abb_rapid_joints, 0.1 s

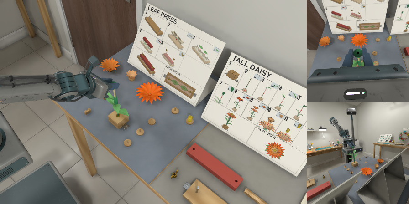R joints 102 35 81 131 -8 1 141, 520 -181 1041, 78 13 -61, 17 -98 1, 24. Torso joints 509. Camera 174 -798 1793, 41 47 -78, 76 -65 0
MoveAbsJ [102.2,35.5,81.3,130.8,-7.7,1.0,140.7], vmax, fine, tool0;
g_MoveTo 23.9;
Set_torso [509.3];

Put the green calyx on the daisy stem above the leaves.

MoveAbsJ [97.5,37.5,75.5,132.3,-8.3,-3.6,138.8], vmax, fine, tool0;
g_MoveTo 14.1;
